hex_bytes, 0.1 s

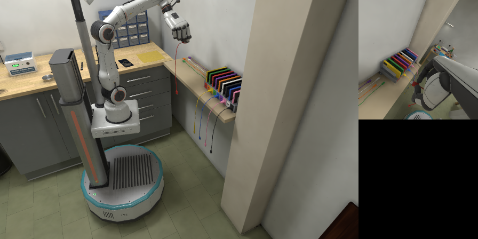R 21 525 1443, 15 99 8, 60 -3 -80, 0, tips 25 51 155, 26 82 158, 9 64 89, -14 61 79, -31 59 72. Base. Camera 1728, -1 61 79, 100 1 0

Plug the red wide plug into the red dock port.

7D08B89507F67FF87AFFF800800800800800800800800800800800800800800800800800800
